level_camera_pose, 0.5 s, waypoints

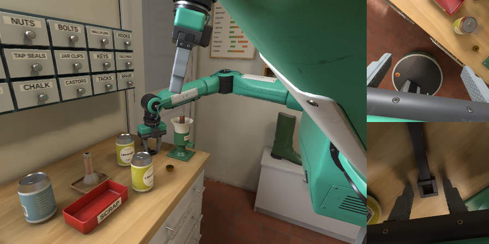R -124 394 758, -2 100 3, 84 0 54, 46. L -14 52 398, -19 98 -2, -5 1 100, 110. Camera 412, 1 33 95, 100 -3 0
R469598439498600503584500554046 L497513349481598498495501600110

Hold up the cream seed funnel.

R472584441498600503577500563110 L497513350481598498496501600110
